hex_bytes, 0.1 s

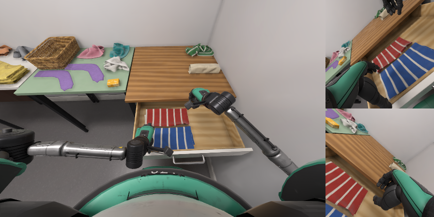R 158 458 352, -3 98 18, -14 -18 97, 26, tips 15 26 124, 21 67 125, 4 68 125, -12 68 121, -28 70 109. L -60 536 182, 1 100 2, -7 2 -100, 96, tips 15 10 123, 21 -104 125, 4 -104 125, -12 -105 122, -28 -102 104. Base. Head 0 52. Camera 1349, 0 82 57, 100 0 0

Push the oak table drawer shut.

7DF84E788800800800B9E80080080080080080080080080080080080080080080080C85D84A7E37F67FE000800800800800800800800800800800800800800800800800800800800800
